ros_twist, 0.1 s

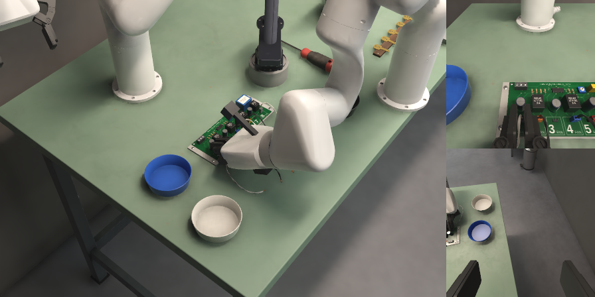R 342 -432 328, 57 42 -71, 65 -76 7, 89. L 287 -95 37, -49 -69 -53, -81 58 0, 7. Camera 1063 -24 897, -67 -6 -74, -7 100 -2

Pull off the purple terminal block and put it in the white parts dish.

right_twist: {linear: {x: 0.000, y: 0.000, z: 0.000}, angular: {x: 0.00, y: 0.00, z: 0.00}}
right_gripper: {position: 0.089}
left_twist: {linear: {x: -0.001, y: 0.000, z: 0.030}, angular: {x: 0.00, y: 0.00, z: 0.00}}
left_gripper: {position: 0.000}
